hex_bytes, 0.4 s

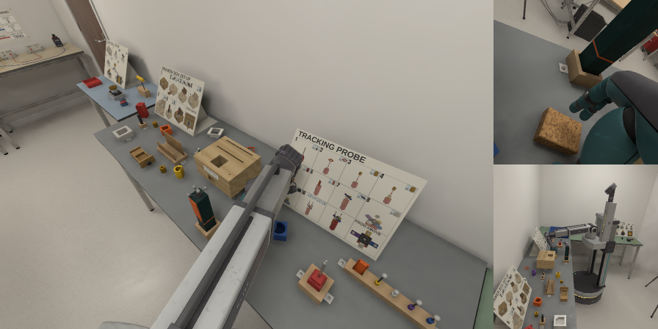R 0 684 478, 0 100 0, -98 0 -22, 62, tips 15 9 122, 24 86 123, 6 86 123, -9 32 78, -18 32 70. Base. Camera 756, -4 70 71, 100 6 0

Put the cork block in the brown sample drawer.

77F91C7C97FE8095F3560800800800800800800800800800800800800800800800800800800
